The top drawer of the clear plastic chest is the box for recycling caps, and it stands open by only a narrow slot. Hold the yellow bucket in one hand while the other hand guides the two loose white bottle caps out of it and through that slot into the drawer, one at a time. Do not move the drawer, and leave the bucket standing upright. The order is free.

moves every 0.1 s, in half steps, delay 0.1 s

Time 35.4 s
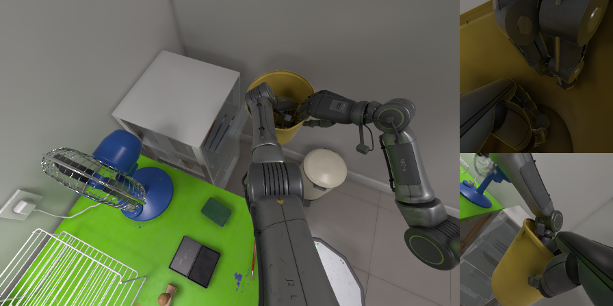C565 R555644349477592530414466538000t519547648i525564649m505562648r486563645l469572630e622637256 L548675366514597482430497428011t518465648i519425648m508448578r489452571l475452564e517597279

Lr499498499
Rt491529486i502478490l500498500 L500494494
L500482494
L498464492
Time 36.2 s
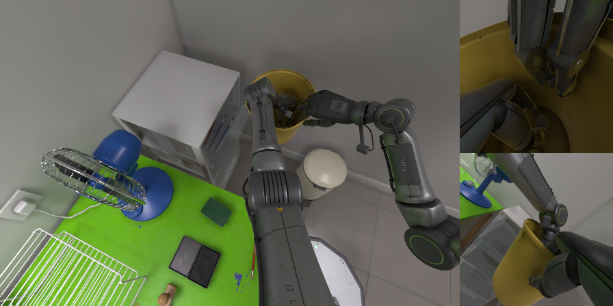C565 R555643349476592531414465538000t517547647i523564649m505562648r486563645l467572629e622637256 L547668365514597481431496428011t518464647i518424649m508447578r488450569l474451563e517601276

L462384483486506510500t501492498i501509498m500499498r500499498
L464372485486506512500t500491498i501510498l500499499
L466364489486506514500t500490497i501511497m500500498r500499498l500500499
L466362493488506512500
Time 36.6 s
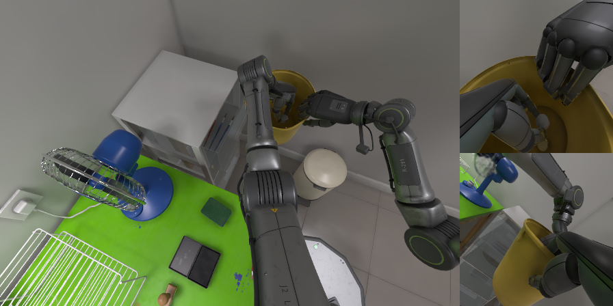C565 R555644349476592531414465538000t517547647i523564649m505562648r486563645l467572629e622637256 L540650362509596475429489430010t518464647i518425649m508447576r488449568l474450562e515601276

L464360501492504510500t501488497i502512496
L460364511500502508500
L449376531514496506500i502511497
L439396551528492507500
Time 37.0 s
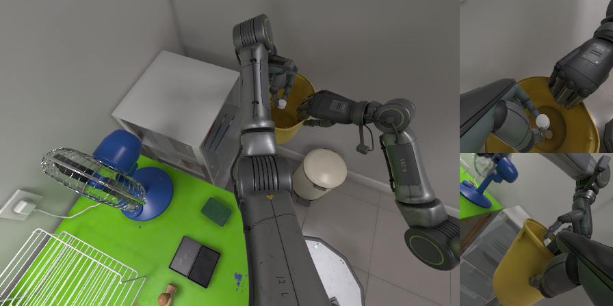C565 R555644349476592531414465538000t517547647i523564649m505562648r486563645l467572629e622637256 L534627362503596471429481432009t518464647i518427648m508447575r488449567l474450561e511593282

L431432569542486509500
L426468582552484513500
Ri501479490r500495498l500497499 L426502588558482513500
L426524590560482515500
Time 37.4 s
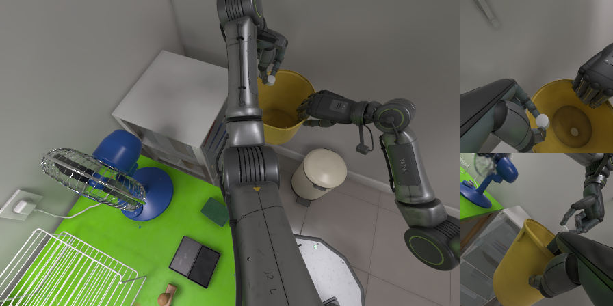C565 R555643349476592531414465538000t517547647i523564649m505562648r486563645l467572629e622637256 L523614374499600491434493425009t518463647i519426649m508447575r488449567l474450561e504590284

Ri502478489 L428546589560484515500
Rt494528487i503476489l500498500 L432564585558486517500
L442586575554488515500
Rt493529486i500481491l499497500 L455602565550488513500
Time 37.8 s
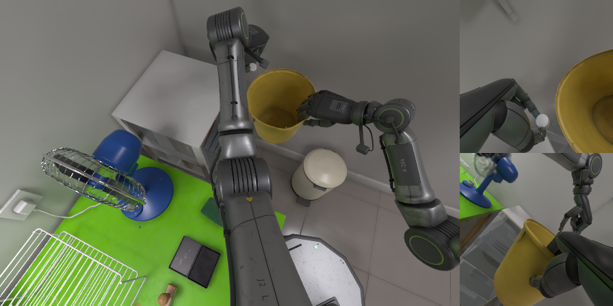C565 R555643349476592531414465538000t516547647i522564649m505562648r485563645l467571629e622637256 L512618390492598520441511420009t518463647i519426649m508447575r488449567l474450561e502595280

Ri498485493m500496498 L473612547542488509500
Rt493531485i497487494 L489614530534490507500
L500606514522494502500
Rt495530486i497484493l499495499 L504594504514496502500
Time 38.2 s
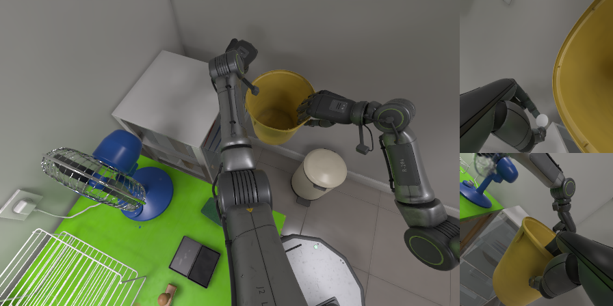C565 R555643349476592531414465538000t516546648i527564649m505561648r485563645l467572630e622637256 L504637403483588545445529422009t518463647i519426649m508447575r488449567l474450561e503601276

L502580500
L502570496
Ri498481492r501495498l501495499 L500558496500500500500
L500546494
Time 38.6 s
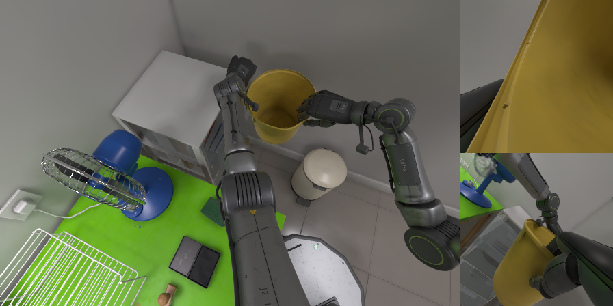C565 R555643349476592531414465538000t516546647i526565649m505561648r485563645l466570630e622637256 L504652404482585550446534423009t518463647i519426649m508447575r488449567l474450561e504601275

L500528494t502490498i501511497
Rt496532486i497484493m500498499 Lt502489497i501512496
hold
Lt501488497
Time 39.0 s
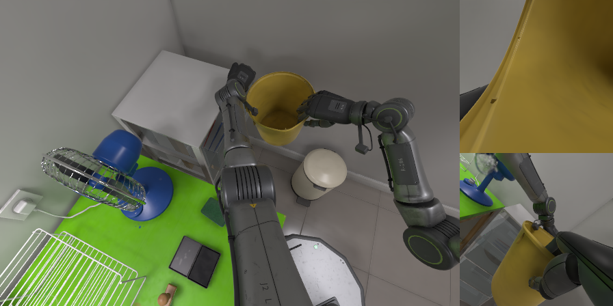C565 R555644349479593530414468539000t516544648i527563649m505560648r485561645l467570630e621637256 L504659404482586548447532422009t518463647i518426649m508447574r488449567l474450561e504598278

Li502512497
Rt498533485i498484492m500499499r500497499 Lt501491498i502509498
Lt500497499i500503499
Lt500501500i500500499
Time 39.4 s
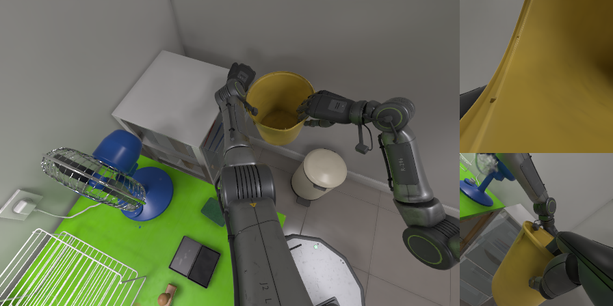C565 R555644349479593530413468538000t515544648i526563649m505560648r485561645l467570630e621637256 L504659404481586547447532422009t518463648i519426649m508447574r488449567l474450561e504597278

hold
Lt500501500i500499500
hold
Rt499533486i497484493m500499500r501496499 Lt500503500i500497500
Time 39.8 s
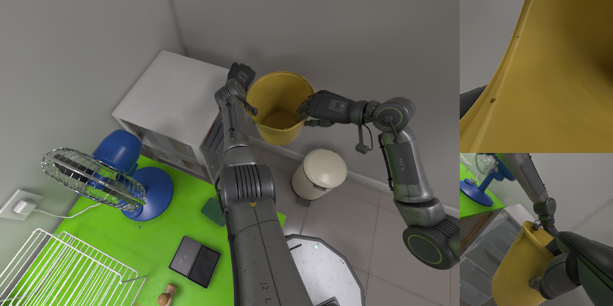C565 R555644349479593530413468538000t516544648i527564649m505560648r485561645l467570630e621637256 L504659404482586547447532422012t518465648i518424648m508447574r488449567l474450561e504597278

Lt500507500i500493500m500501503r500502503l501502502
Lm500501505r500503504l501503504
Li500495500m500500508r500502508l501502507
Lt500502500m500500507r500500505
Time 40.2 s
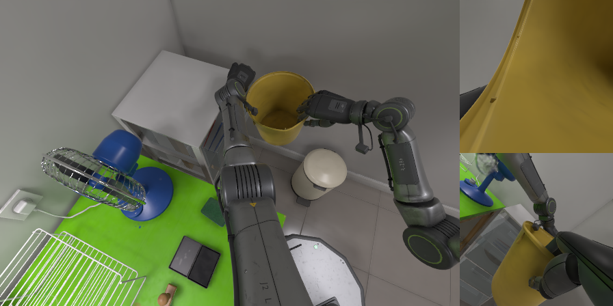C565 R555644349479593530413468538000t516544648i526564649m505561648r485561645l467570630e621637256 L504659404481586547447532422021t518471648i518418649m508448577r488451569l474452563e504597278

Lm499500507r500500503l500500503
Rt500533485i497483492r501496498l501495499 L502494492m499501505r500500502l500500502
L504476492m500500503r500500502l500500502
L504454492m500500502r500500502
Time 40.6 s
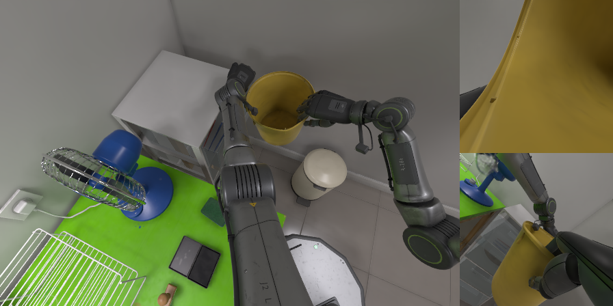C565 R555644349479593530413468538000t516544648i526564649m505561648r485561645l467570630e621637256 L504659404481586547447532422023t518473648i518416649m507448586r488451575l474453568e504597278

Rt501533486i499481492 L504426492r500500502l501500502
L502406490
R504498498500494504500t502531487i501479491l501496499 L500396492r500501502
R506498500500488504500i502477490m500497499 L500396494
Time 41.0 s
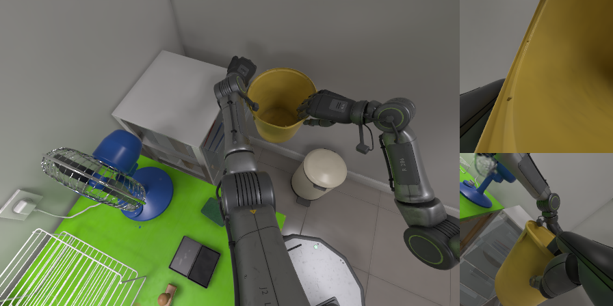C565 R555643349477592531414466538000t515546647i522565649m505561648r485561645l467568630e622637256 L504651404482585549446533422023t518473648i518416649m507448588r488451577l475453571e504602275

R512496504498476506500i500479490 L500408496
R518496508496468508500t500532485i495483492m500498499 L502422498
R524494510492460508500 L502440498
R526494513492454508500 L502456498
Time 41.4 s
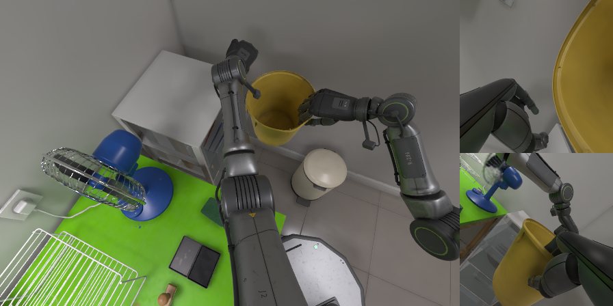C565 R556643350472592527411464528000t517545648i528564649m504560648r485561645l469568630e629637263 L504633403482585549446533423023t518473648i518416649m507448588r488452579l475453571e504602274

R526492513492452510500t502531486i499479490l499496499 L500472496
R524494512492452510500
R524494510492456510500
R520492510492458508500
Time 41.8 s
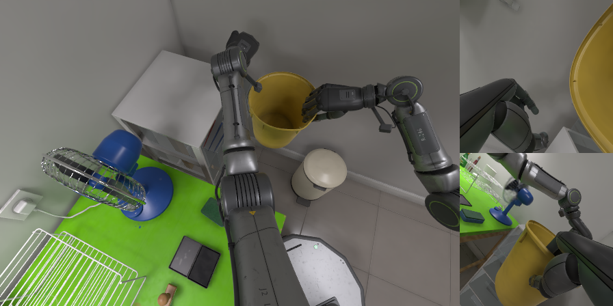C565 R560643352462592513408461506000t516546648i523565649m504561648r485561645l468566629e642633278 L504628403482585549446533423023t518473648i518416649m507448588r488452579l475453571e504602275

R516494508494466508500
R512494506496474506500
R508496502498484504500i500478490l499497499
hold
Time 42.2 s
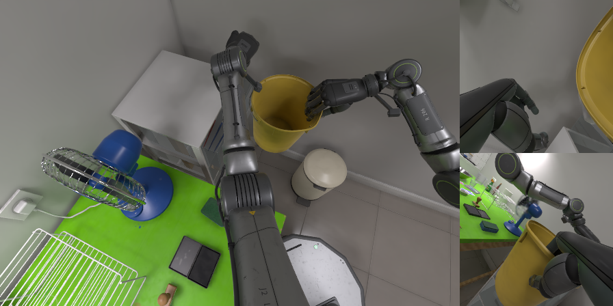C565 R563642353457590501410458488000t516546648i523565649m504561648r485561645l468566629e647628289 L504628403482585549446533423023t518473648i518416649m507448588r488452579l475453571e504602275

hold
Rt504530486i503477489l499497499
hold
R500498500498500502500
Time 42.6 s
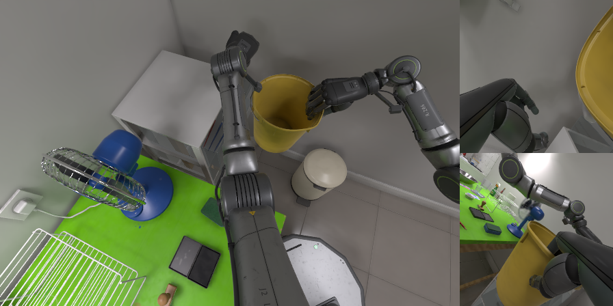C565 R563642353457590498411457485000t515546647i520565649m504561648r485560645l467565629e647627291 L504628403482585549446533423023t518473648i518416649m507448588r488452579l475453571e504602275

R506502510486500510500
R512510520474500517500t504531486i501478490r500498499
R519518526465500525500
R519522526465500527500
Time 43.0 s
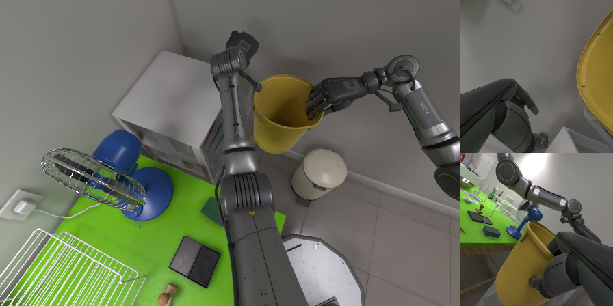C565 R564643354454588492413453488000t516546647i523565649m504561648r485560645l467564629e648626293 L504628403482585549446533423023t518473648i518416649m507448588r488452579l475453571e504602275

R516516516476500519500
R506506504490500510500
R492488490508500494500
R482474480524500483500
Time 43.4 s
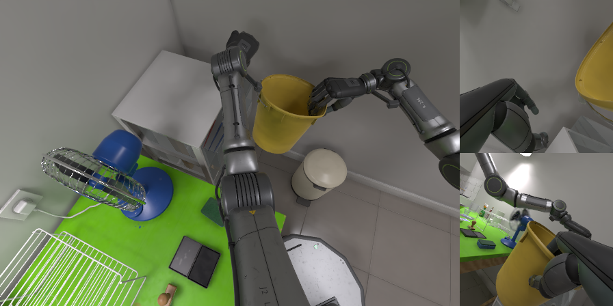C565 R566646358444580478419442496000t517546647i523565649m504560648r485560645l467564629e650623298 L504628404482585549446533423023t518473648i518416649m507448588r488452579l475453571e504602275

R477468472533500475500
R477468470533500473500
R484478478524500481500
hold
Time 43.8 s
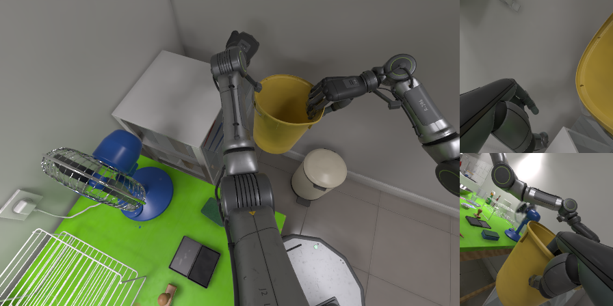C565 R564643355455589491412454488000t517546647i523565649m504560648r485560645l467564629e648625294 L504628403482585549446533423023t518473648i518416649m507448588r488452579l475453571e504602275

R498494496
R500496498500500502500
hold
R500496498498500504500
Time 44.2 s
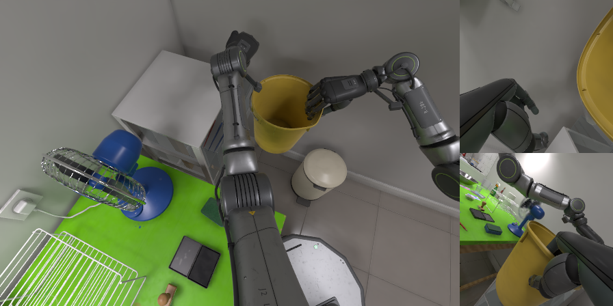C565 R563642354459591496410459486000t517546647i523565649m504560648r485560645l467564629e646626293 L504628403482585549446533423023t518473648i518416649m507448588r488452579l475453571e504602275

R506504504492500510500
R514512512484500520500
R520520520476500523500
R520522522471500527500
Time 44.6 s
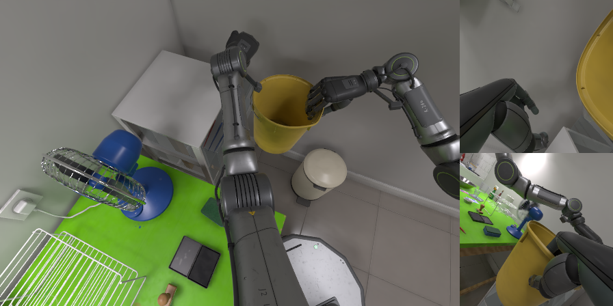C565 R564642354455589492412455488000t517546647i523565649m504560648r485560645l467564629e648626294 L504627403482585549446533423023t518473648i518416649m507448588r488452579l475453571e504602275

R518524522469500527500r500499500l498497500
R518524518471502525500
R512516510482502518500
R504504502494502508500l499496499
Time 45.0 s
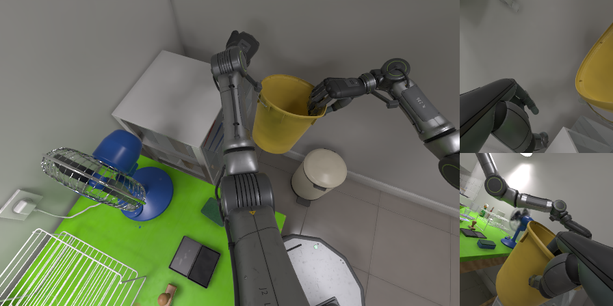C565 R566647358443578477420440497000t517546647i523565649m504560648r485560645l467563629e650623298 L504628403482585549446533423023t518473648i518416649m507448588r488452579l475453571e504602275

R494488490508500494500
R488476482520500484500
R483470476526500479500r501497498l498497500
R481468474530500477500
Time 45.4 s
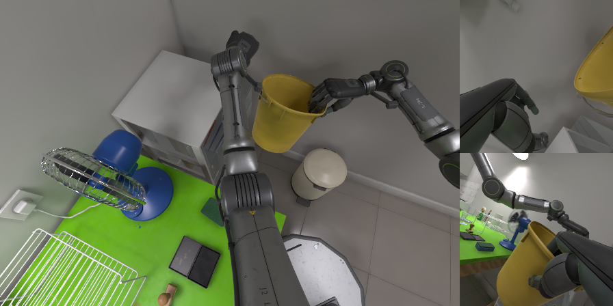C565 R566647358443579477419441497000t517546648i523565649m504560648r485559645l467562629e650623298 L504628403482585549446533423023t518473648i518416649m507448588r488452579l475453571e504602275

R479470474530500477500
R481474474528500479500l498500500
R484480482520500486500
hold
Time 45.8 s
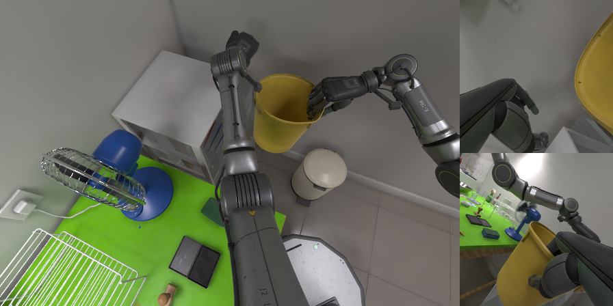C565 R564643354455589492412455488000t518546648i523565649m504560648r486558644l467561630e648626294 L504628403482585549446533423023t518473648i518416649m507448588r488452579l475453571e504602275

hold
Rm501500500r500498499l498498499
hold
R500496496502500500500
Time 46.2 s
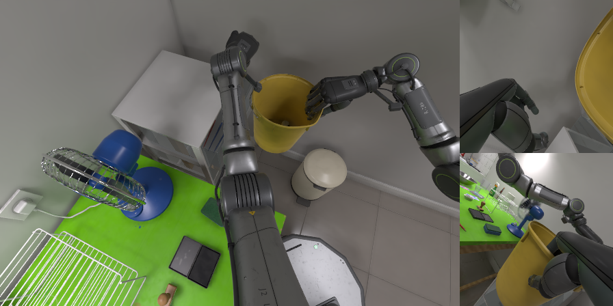C565 R563642354458591496410458486000t517546648i523565649m504560648r486559644l467562630e646626293 L504628403482585549446533423023t518473648i518416649m507448588r488452579l475453571e504602275

R494492488510500496500
R488488480520500490500m500499499l499497499
R485486472526500487500
R483488468530500485500
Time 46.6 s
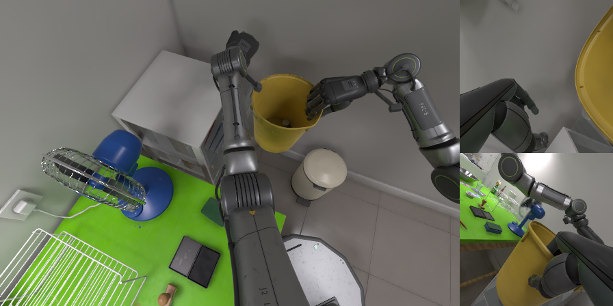C565 R563641353460592499410460485000t517546648i523565649m505560648r485559644l467562629e645627291 L504628403482585549446533423023t518473648i518416649m507448588r488452579l475453571e504602275

R485490468530500485500
R483492468532500485500
R483492470532498485500
R485494470530500485500
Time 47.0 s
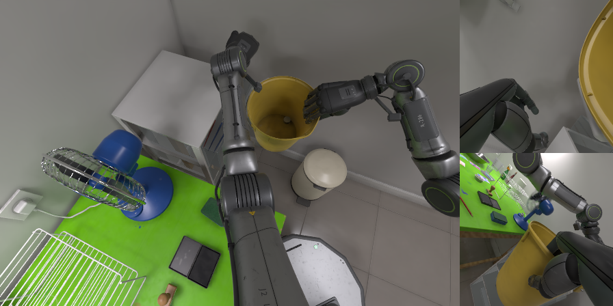C565 R560640349470594517406474479000t518546648i523565649m505560648r485558644l467561629e638631284 L504628403482585549446533423023t518473648i518416649m507448588r488452579l475453571e504602275

R488494478
R496496488
R504498504494500504500
R512498516482498512500
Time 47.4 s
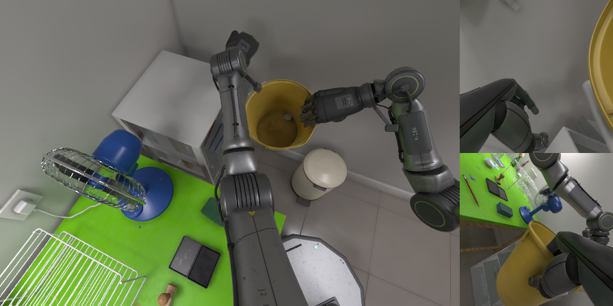C565 R558640346477593529404484476000t518546648i523565649m505560648r485558644l467561629e631633277 L504628403482585549446533423023t518473648i518416649m507448588r488452579l475453571e504602275

R515498526474500517500
R517500528470500519500
R515500528470500519500
R516502524472500517500t502531487r500499500l500498499
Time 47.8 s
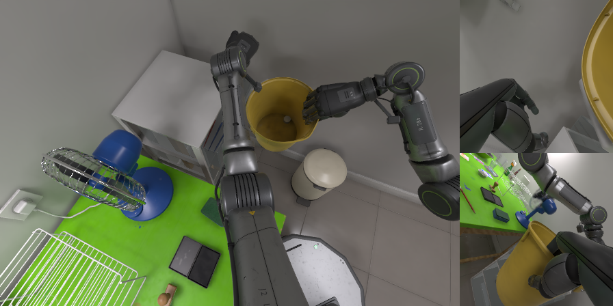C565 R560640348471594519406476478000t518546648i523565649m505560648r485558644l467561629e638631284 L504628403482585549446533423023t518473648i518416649m507448588r488452579l475453571e504602275

R510500516480500512500
hold
hold
R500496496
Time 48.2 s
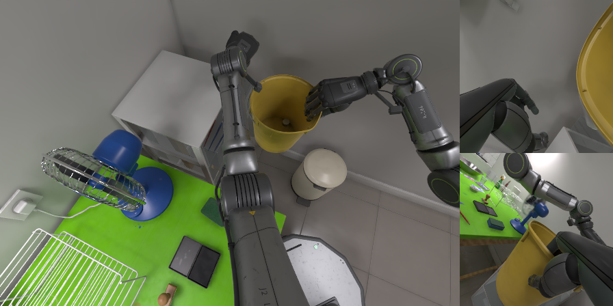C565 R562641352464593504408465482000t517546648i523565649m505560648r485559644l467562629e643628290 L504628403482585549446533423023t518473648i518416649m507448588r488452579l475453571e504602275

hold
R500496496504500500500
R492494486514500494500m499500500l499497499
R485492474524500488500
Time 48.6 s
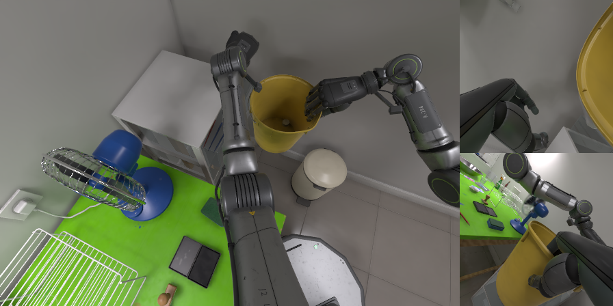C565 R562641352464593504408465482000t517546648i523565649m505561648r485559644l467562629e644628290 L504628403482585549446533423023t518473648i518416649m507448588r488452579l475453571e504602275

R481490464534500485500
R481490462536500483500
R481492462538500483500m501494496l498497499
R483496464534500483500
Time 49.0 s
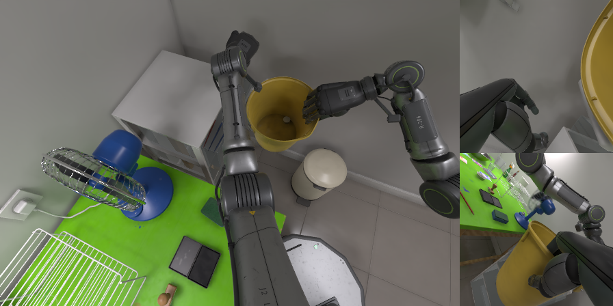C565 R560640348471594520406476478000t517546648i523565649m504561648r485559644l467562629e637631283 L504628403482585549446533423023t518473648i518416649m507448588r488452579l475453571e504602275

R489498474524500488500m501496497l499497499
R494498488
R504496506494500506500
R512496520478500514500
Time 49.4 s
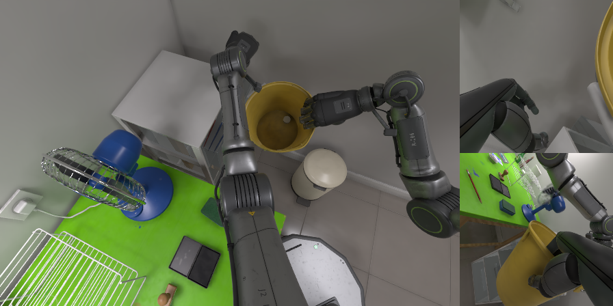C565 R558640344479592534404487475000t517546648i523565649m505560647r485559644l467562629e627634273 L504628403482585549446533423023t518473648i518416649m507448588r488452579l475453571e504602275

R517496530468500517500
R519498534464500519500
R519500534464500519500
R517500530466500519500m500497499l500497499
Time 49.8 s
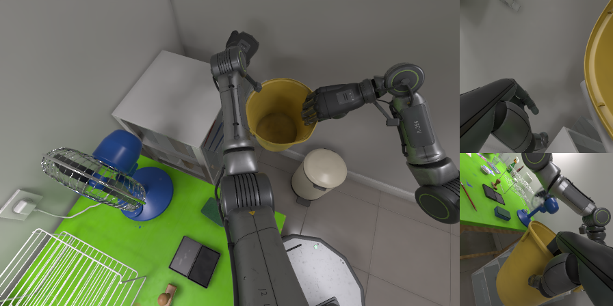C565 R560640348472594520405477478000t517546648i523565649m505560647r485559644l467562629e636631283 L504628403482585549446533423023t518473648i518416649m507448588r488452579l475453571e504602275

R512500520476500516500
hold
hold
hold
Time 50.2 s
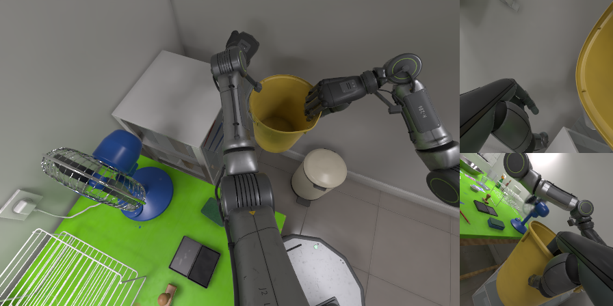C565 R562641352464593504408465482000t517546648i523565649m505560647r485559644l467561629e643628290 L504628403482585549446533423023t518473648i518416649m507448588r488452579l475453571e504602275

hold
R500496496
R502500496 L500498496t500499500i500499500
R506516496500500502500 L504500484496504498500t500495500i500503500
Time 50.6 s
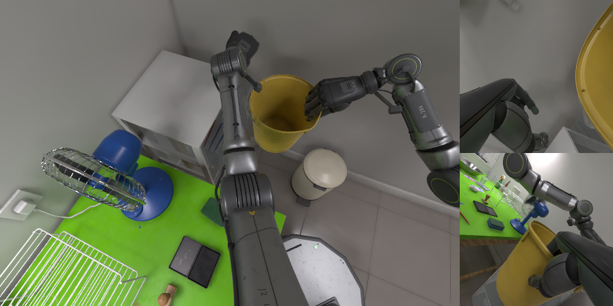C565 R561641352464593504408465482000t517546648i523565649m505560647r485559644l467561629e643628290 L504628403482585549446533423023t518473648i518416649m507448588r488452579l475453571e504602275

R510538498498500502500 L509504468490506494500t500492500i500507500
R518570496496496502500 L515508446480510488500t500496500i500510500
R524596496496494502500 L519510428474514483500t500497500i499503500
R524618494498486502500 L526514411466518481500t500497500i500503500
